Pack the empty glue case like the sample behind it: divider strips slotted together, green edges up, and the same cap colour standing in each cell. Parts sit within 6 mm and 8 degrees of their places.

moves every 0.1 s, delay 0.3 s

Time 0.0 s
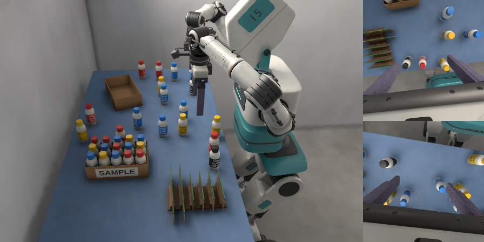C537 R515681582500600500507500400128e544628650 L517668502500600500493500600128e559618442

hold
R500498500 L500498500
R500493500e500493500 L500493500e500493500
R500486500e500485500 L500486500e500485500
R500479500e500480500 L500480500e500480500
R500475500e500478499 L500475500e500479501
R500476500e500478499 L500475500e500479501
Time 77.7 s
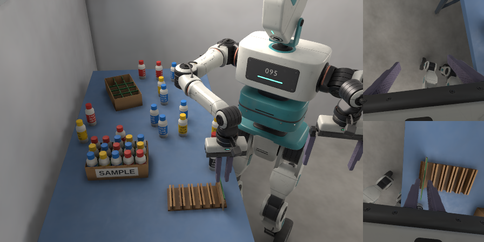C537 R537707441500600500400500493020e506642509 L618680431500600500401500517128e692618444

R500519500
R500517500
R500514500
R500508499
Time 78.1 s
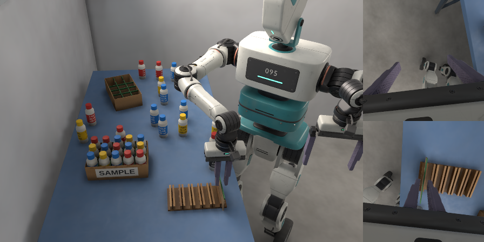C537 R537713441500600500400500493020e505645509 L618680431500600500401500517128e692618444

hold
hold
R500500501500500500480
hold
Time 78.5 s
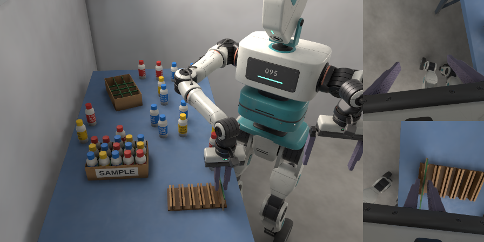C537 R537718441500600500400500493020e505648509 L618680431500600500401500517128e692618444

hold
hold
hold
hold
R500490500
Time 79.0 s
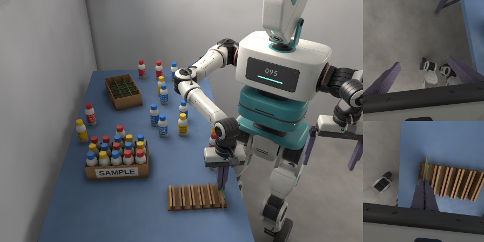C537 R537718441500600500400500493002e505648509 L618680431500600500401500517128e692618444

R499479501
R498466503500501500500
R495457507
R491453514500502500500
R487454521500504500500
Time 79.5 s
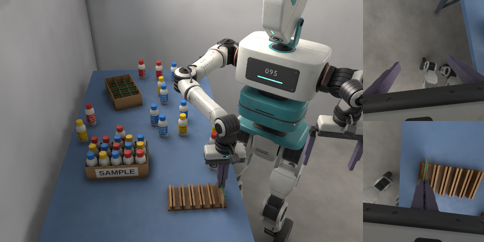C537 R537713441500600500400500493002e505645510 L618680431500600500401500517128e692618444

R482461529501506500500e478479524
R477470536501507500500e474483530
R473481541500508500500
R472490545501509500500
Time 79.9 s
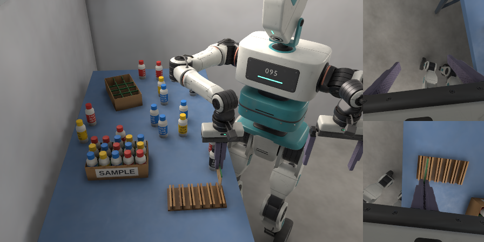C537 R533694447500600499400500497002e500636515 L618680431500600500401500517128e692618444

R471495546501509500500
R471499546501508500500
R471501546501509500500
R471501547501509500500
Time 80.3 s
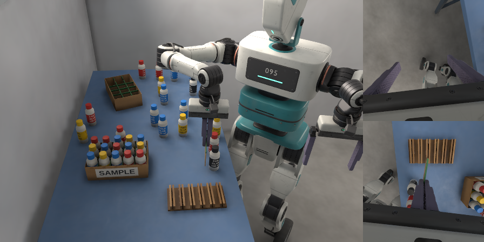C537 R522684464499600498400499509002e487631530 L618680431500600500401500517128e692617444

R470501547500509500500
R470500546500509500500
R471500546501508500500
R471501546501508500500
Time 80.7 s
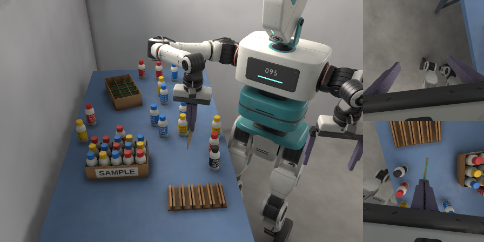C537 R509683485499600498402499522002e477633552 L618680431500600500401500517128e692617444

R471501546501509500500e502505553
R471500546500509501500
R471499546500509501500
R471500546501509500500
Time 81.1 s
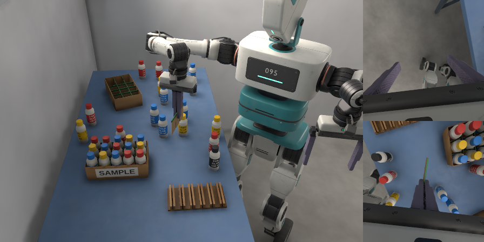C537 R496683505498600497406499534002e474636575 L618680431500600500401500517128e692617444

R471500545501509500500
R470500545500509501500
R470500546500508501500
R471500546500508501500
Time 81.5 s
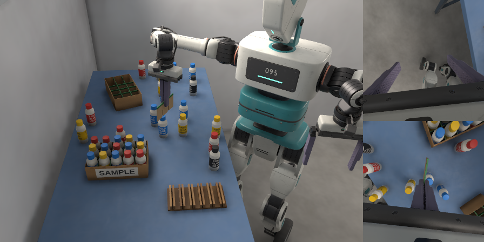C537 R483683525498600497412499547002e478640598 L618680431500600500401500517128e692617444

R471499545500509501500
R471500546500509500500
R471500546500509500500
R471501545501509501500
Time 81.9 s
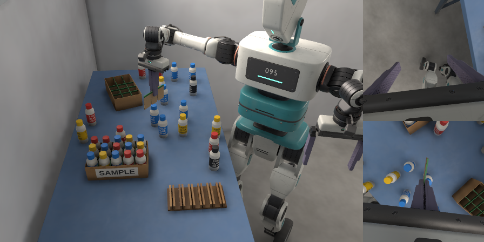C537 R470683546497600496419499558002e487644616 L618680431500600500401500517128e692617444

R471502545501509501500
R471502545500508501500e517493516 Le501500500
R470501546500508501500e517485515 Le501500500
R471502546500509501500e514482511
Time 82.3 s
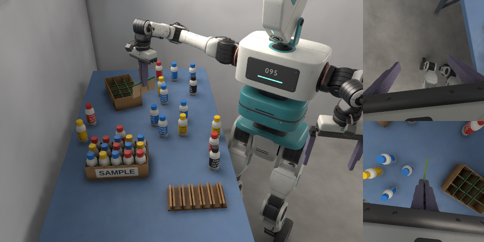C537 R457683566496600496428500569002e496647627 L618680431500600500401500517128e692617444

R471503545500509502500e511486508
R470503545500509502500e506491504
R470504545500509501500e501496500
R470506544500508501500e497498497
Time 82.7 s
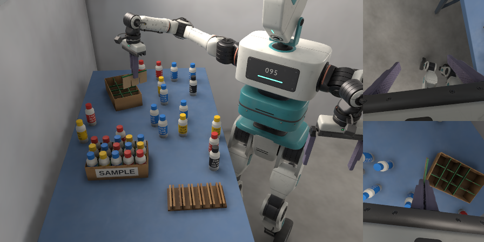C537 R444684587496600497437500578002e503642633 L618680431500600500401500517128e692617444

R470508544500508501500e493501494
R470510544500509501500
R472514541501508501500
R475517536501507501500
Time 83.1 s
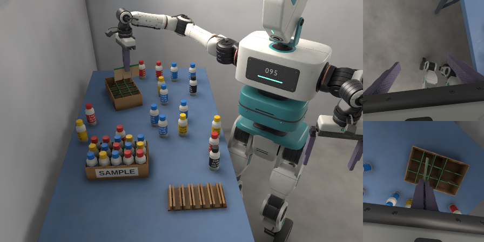C537 R431686607495600496448501585002e503639633 L618680431500600500401500517128e692618444

R482518525501505501500
R489517513501503501500
R495510505
hold
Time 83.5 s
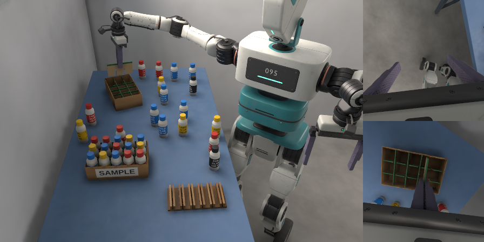C537 R420692625494600496459501591002e497640628 L618680431500600500401500517128e692618444

hold
hold
hold
hold
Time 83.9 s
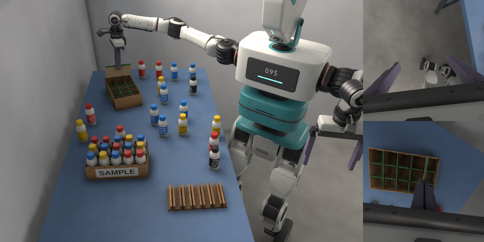C537 R417696629493600497461500592002e496640626 L618680431500600500401500517128e692618444

R499505498
R499510498
R500511499
R500509500
R501507500
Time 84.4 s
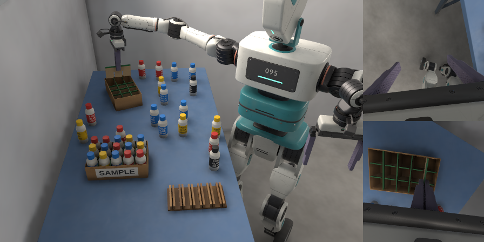C537 R417698628493600497461500592002e496640626 L618680431500600500401500517128e692618444

R501506501
R500505501500500499500
R499505500501500497500
R498509499502500495500
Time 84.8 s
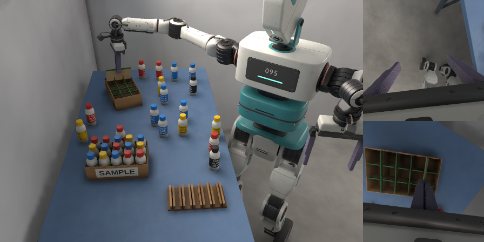C537 R417702628493600497461500592002e496641627 L618680431500600500401500517128e692618444

R498512498503500495500
R498516499
R499519501
R500520501
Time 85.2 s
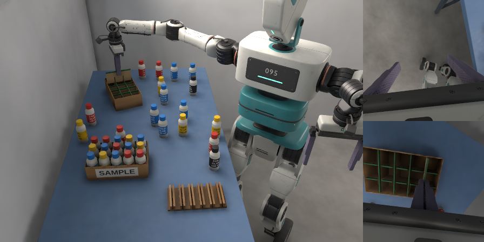C537 R417705628499600499461501592002e493642624 L618680431500600500401500517128e692618444

R500520500
R500516499
R500512499
R500508500
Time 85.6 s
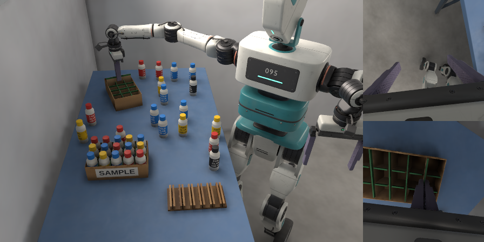C537 R416713628500600500461500592002e491643622 L618680431500600500401500517128e692618444

R500505500500500500510
hold
hold
hold
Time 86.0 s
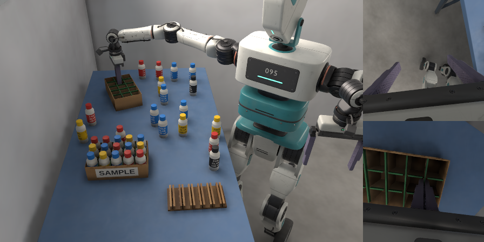C537 R416718628500600500461500592002e491643621 L618680431500600500401500517128e692618444

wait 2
R500494500
R500486500
R500477500
R500470500
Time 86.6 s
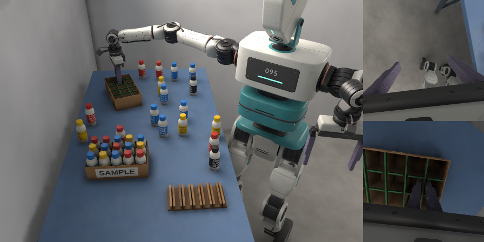C537 R416719628500600500461500592012e491643621 L618680431500600500401500517128e692618444

R500467500
R501468500
R501475500
R500483500
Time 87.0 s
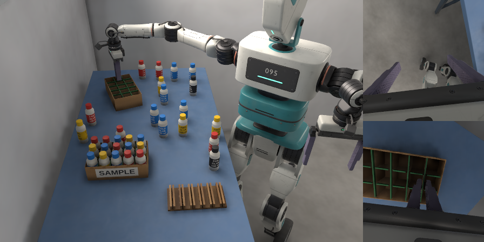C537 R416709628500600500461500592012e491642622 L618680431500600500401500517128e692618444

R500492500
R500498500
hold
hold
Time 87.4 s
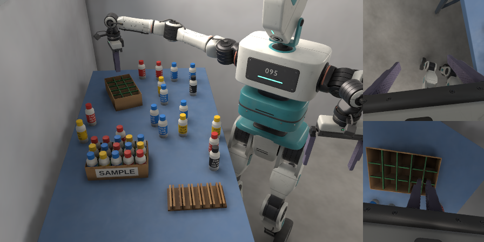C537 R416698628499600500461500592012e491641621 L618680431500600500401500517128e692618444

B500500496
B502500486
B504500472
R500500501 L499500500 B505500458
R500500502 L498500500 B507500447
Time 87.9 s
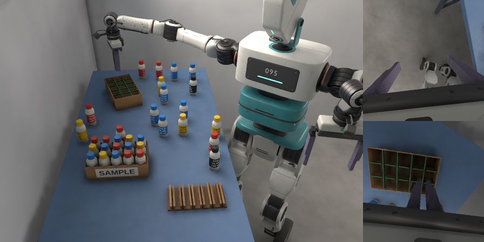C537 R417697629500600500462500592012e491641621 L618680431500600500401500517128e692618444

R501500502 B508499438
B509499432
R500501501 B509499429
B508500430
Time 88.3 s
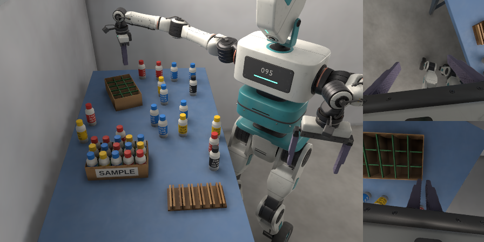C537 R427697650500600500473500596012e499641633 L602680429500600500404500529128e677617433

B508500434
B507500441
B506499450
R499500499 B505499462
